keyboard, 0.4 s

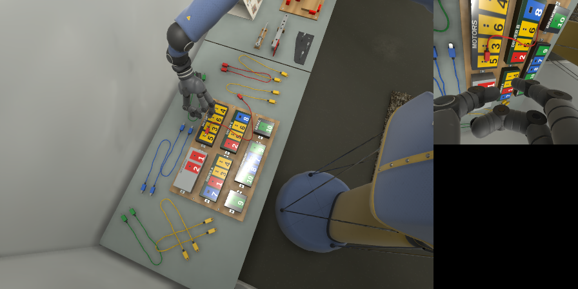R -104 955 446, 27 80 -53, 88 -44 -20, 0, tips 0 -21 166, 15 18 178, -15 -26 118. Base. Camera 2005, -5 95 32, 100 5 0

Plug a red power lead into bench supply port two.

> d7 f43 w4
